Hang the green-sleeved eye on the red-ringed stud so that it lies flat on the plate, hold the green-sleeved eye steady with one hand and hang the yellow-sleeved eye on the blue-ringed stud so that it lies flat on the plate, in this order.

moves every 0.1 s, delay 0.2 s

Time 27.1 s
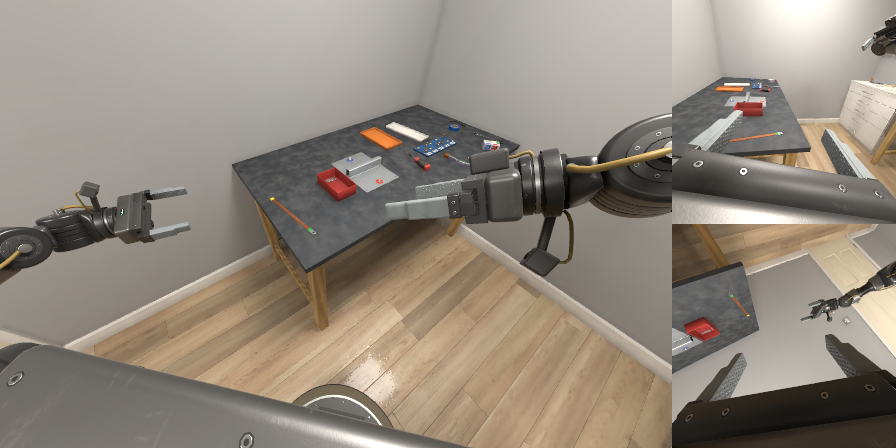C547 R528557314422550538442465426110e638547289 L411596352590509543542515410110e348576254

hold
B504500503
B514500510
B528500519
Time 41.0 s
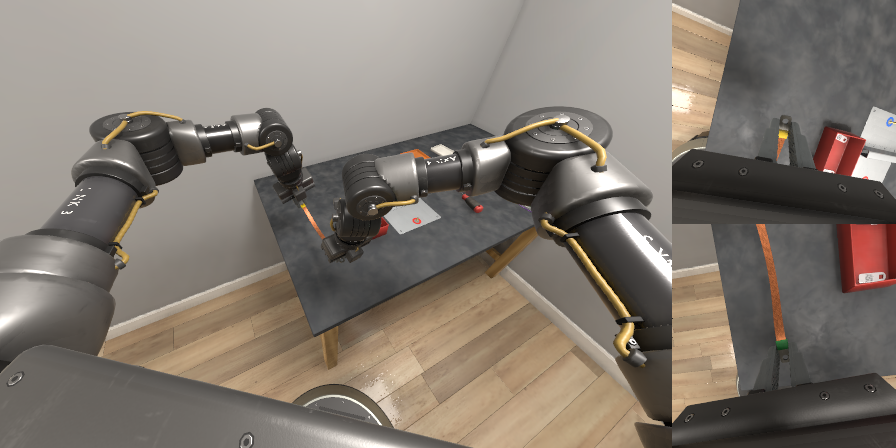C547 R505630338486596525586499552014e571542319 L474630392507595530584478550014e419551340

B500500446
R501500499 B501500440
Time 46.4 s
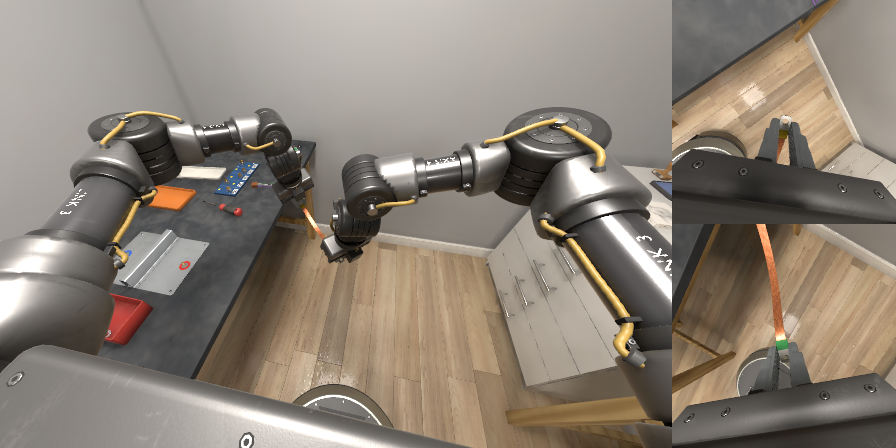C547 R504630338486596525585499552014e571542319 L473630392506595530583478551014e417552340

B542502583
B542503585
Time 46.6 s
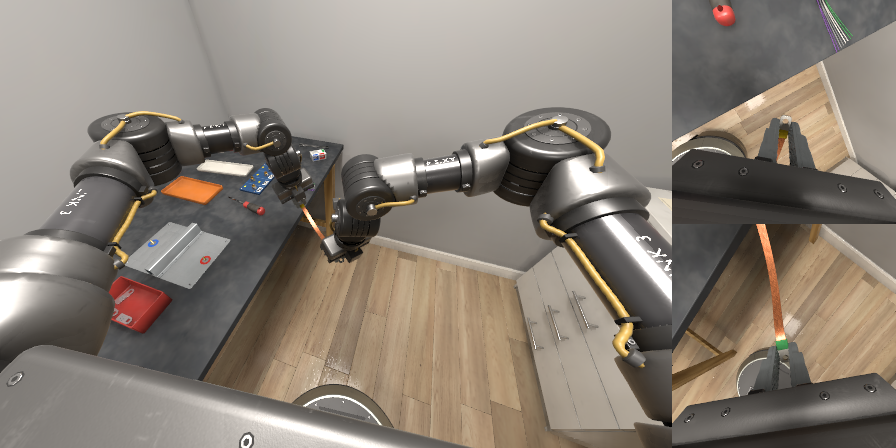C547 R504630338486596525585499552014e571542319 L473630391506595530583478551014e418551340

L499500500 B540503583
B540503581
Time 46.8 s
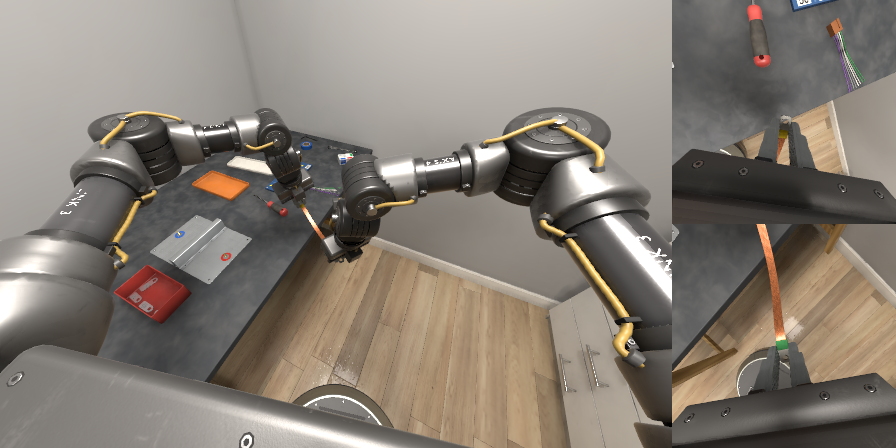C547 R504630338486596525585499552014e573542314 L473630391506595530583478551014e421551340

B540503579
B539503578
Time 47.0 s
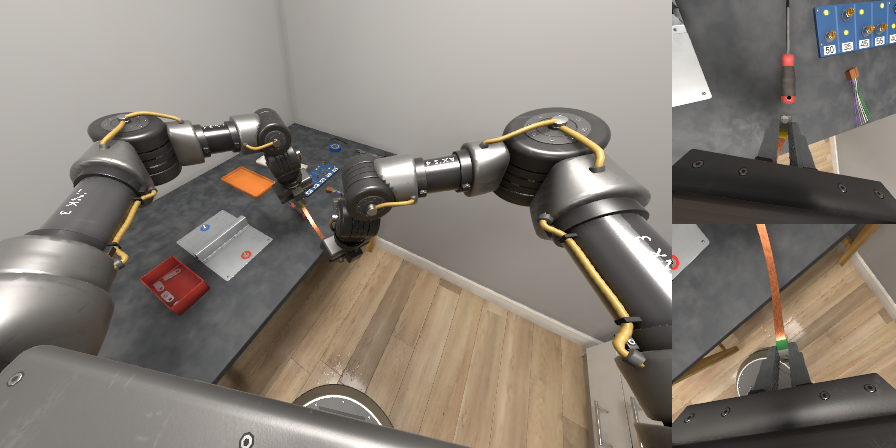C547 R505630338486596525585499552014e571542319 L473630391506595530583478551014e418552340

B538502576
B536502572
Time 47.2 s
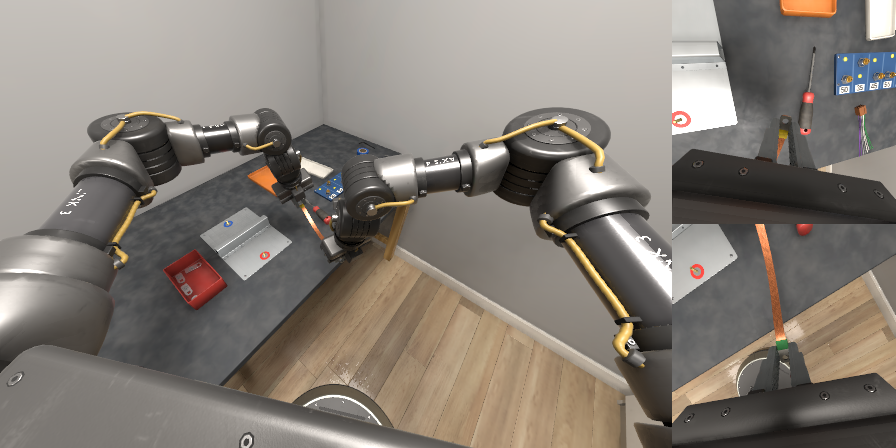C547 R504630338486596525585499552014e571542319 L472630392506595530583478551014e417552340

B536502572
B533502567
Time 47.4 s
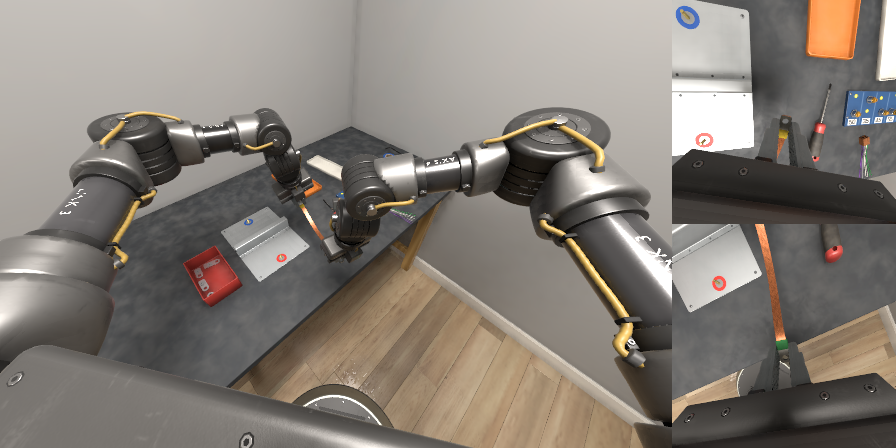C547 R504630338486596525585499552014e571542319 L473630391506595530583478551014e418552340

B531502563
L501499499 B529502559
